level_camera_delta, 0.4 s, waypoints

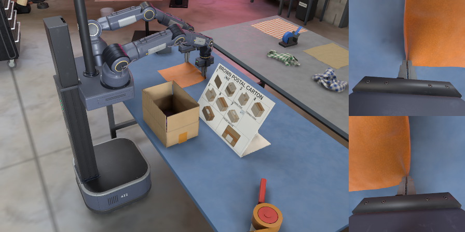R 197 1052 1807, 0 100 0, 88 0 48, 2. L 94 1052 1996, 1 100 0, -88 1 -47, 3. Base. Camera 1083, 0 61 79, 100 -1 0

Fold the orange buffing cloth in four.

R498508499500500500501 L498507498500500500501
